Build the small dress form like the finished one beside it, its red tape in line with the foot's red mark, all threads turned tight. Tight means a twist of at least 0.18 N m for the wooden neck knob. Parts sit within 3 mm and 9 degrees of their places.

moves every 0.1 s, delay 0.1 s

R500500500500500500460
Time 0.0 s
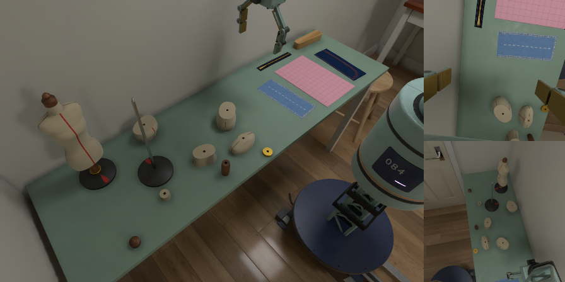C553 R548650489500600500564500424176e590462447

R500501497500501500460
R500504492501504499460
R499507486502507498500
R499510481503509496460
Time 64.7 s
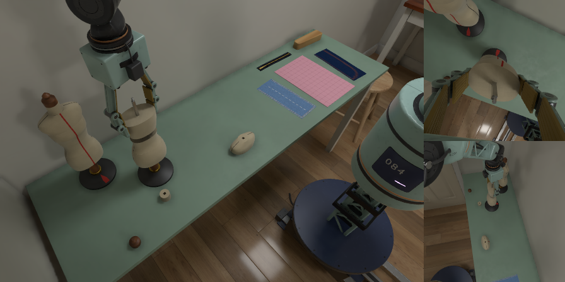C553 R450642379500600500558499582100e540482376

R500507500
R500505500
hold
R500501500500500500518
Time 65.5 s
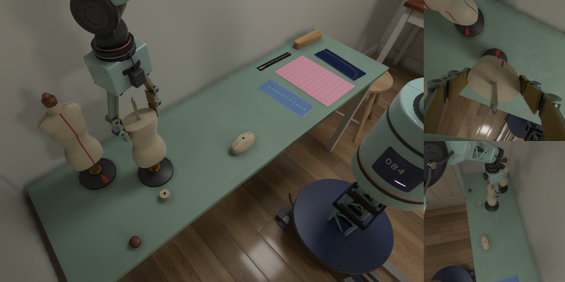C553 R450645379500600500558499582119e539483376

hold
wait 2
R504493497
R509485494
R516476491500500501500
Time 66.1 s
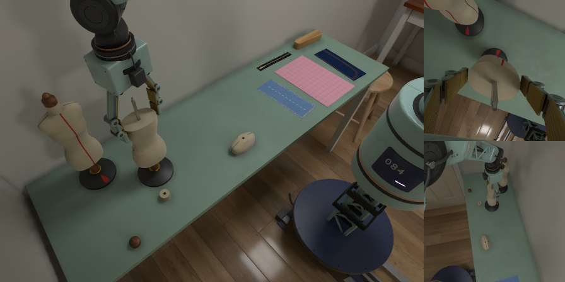C553 R452642377500600500558500582118e541480375

R522473492501501502521
R536478500505504506500
R546488510509507510500
R548498514509507510500
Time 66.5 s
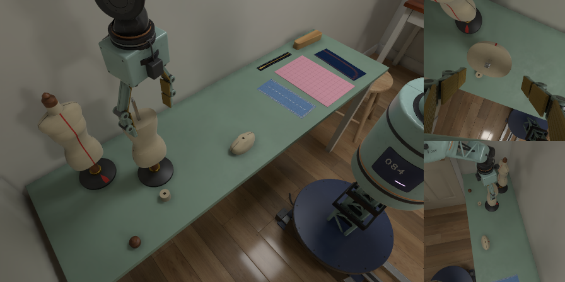C553 R466634378491599507562500578139e556465372

R543505515508507508500
R538512515507507506500
R537518515506506504500
R535522514505506502500
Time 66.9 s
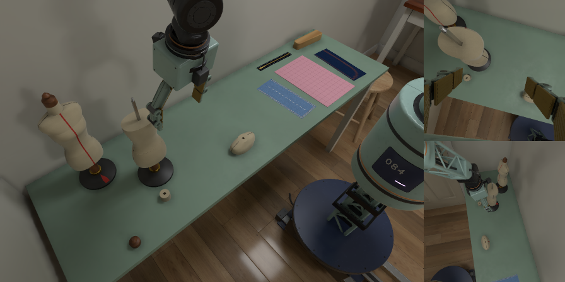C553 R483638384480596517569502572139e565458371

R535525514503506500500
R533526513502506500500
R531526513502506499500
R529527512501505499500
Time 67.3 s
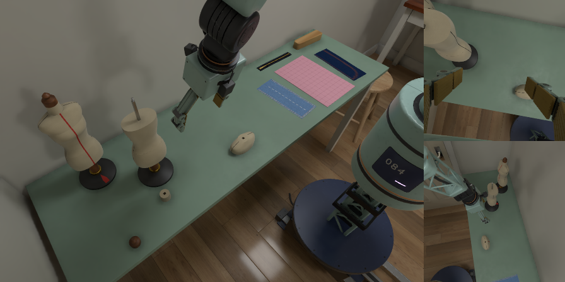C553 R496648389480596521575501567139e562460372

R528527511501505499500
R528527510500505499500
R526526509500505499500
R527527510500504498500
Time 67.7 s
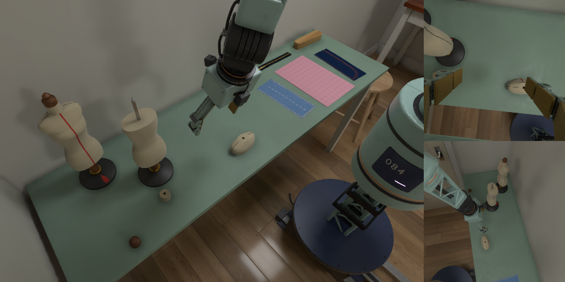C553 R508659394482596522579501561139e557465374

R526528510499504498500
R526528510499505499500
R527528511499505499500
R528530510499505499500
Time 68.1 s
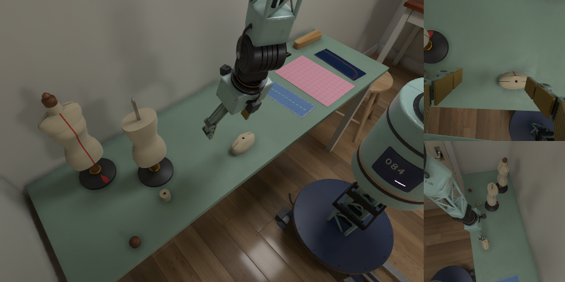C553 R518670398484596522583501556139e549472379

R530534512499505499500
R531538513499505499500
R528538513499505499500
R522536511499504499500
